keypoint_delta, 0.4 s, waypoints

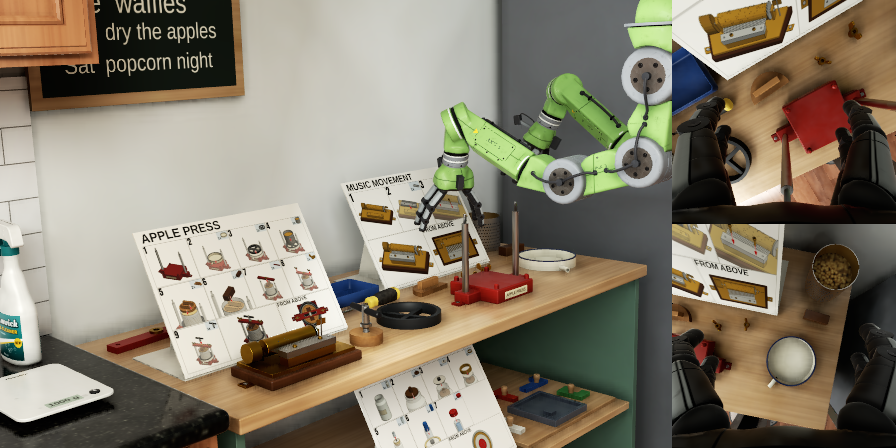R 490 340 2424, -39 88 27, 55 -2 83, 126, tips 18 -91 134, 18 88 138, -18 88 138, -18 -88 138. L 259 410 2146, -7 96 26, 97 0 24, 126, tips 18 74 147, 18 -74 147, -18 -74 147, -18 74 147. Base. Camera 592, -1 19 98, 100 4 0

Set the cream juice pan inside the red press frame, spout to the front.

R505578510560523457548524465t500496498i500507496m500507496r500493496 L500500501 B500500500
